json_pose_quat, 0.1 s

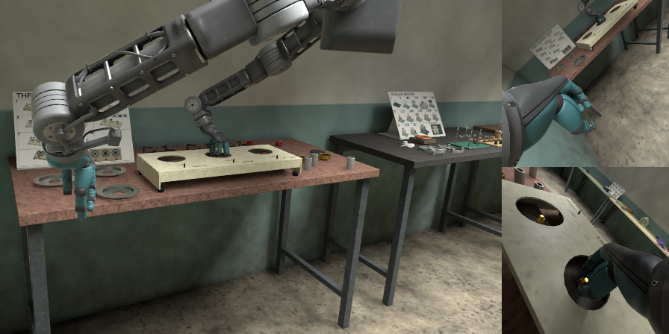R 450 -352 55, 0 1 -100, -94 34 0, 19, tips 15 30 124, 24 63 125, 6 64 126, -10 40 66. L 464 537 178, -1 0 -100, -42 91 0, 27, tips 15 -26 125, 24 -68 125, 6 -68 125, -10 -40 66. Base. Camera 30 1212 490, 17 -95 -27, -98 -20 6
{"right": {"position": [0.450, -0.352, 0.055], "rotation": [0.000, -0.574, 0.819, 0.003], "gripper": 0.019, "thumb": [0.015, 0.030, 0.124], "index": [0.024, 0.063, 0.125], "middle": [0.006, 0.064, 0.126], "ring": [-0.010, 0.040, 0.066]}, "left": {"position": [0.464, 0.537, 0.178], "rotation": [0.003, 0.216, -0.976, 0.001], "gripper": 0.027, "thumb": [0.015, -0.026, 0.125], "index": [0.024, -0.068, 0.125], "middle": [0.006, -0.068, 0.125], "ring": [-0.010, -0.040, 0.066]}, "base": [0.000, 0.000, 0.000]}

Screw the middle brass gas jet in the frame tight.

{"right": {"position": [0.450, -0.352, 0.054], "rotation": [-0.002, -0.577, 0.816, 0.000]}}
